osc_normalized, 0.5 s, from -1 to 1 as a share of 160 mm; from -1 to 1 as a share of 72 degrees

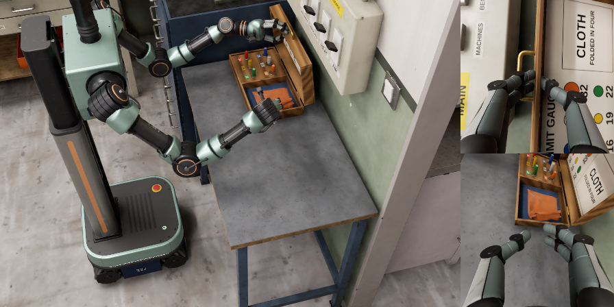R 610 -181 961, 24 71 -67, 94 0 34, 20, tips 0 -19 146, 12 18 146, -12 18 147. L 768 113 1052, 87 -49 3, 4 0 -100, 2, tips 0 10 145, 12 -9 146, -12 -10 146. Base. Camera 192 -1444 2267, 14 63 -76, 97 -24 -3

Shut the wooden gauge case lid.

[0.000, -0.002, -0.001, 0.000, 0.000, 0.000, 0.69, 0.000, 0.000, 0.000, 0.000, 0.000, 0.000, 0.000, 0.000, 0.000, -0.164, -0.006, -0.027, 0.004, -0.017, -0.002, 1.00, 0.000, 0.000, 0.000, 0.000, -0.007, 0.001, 0.000, 0.007, -0.006, 0.000, 0.000, 0.000]
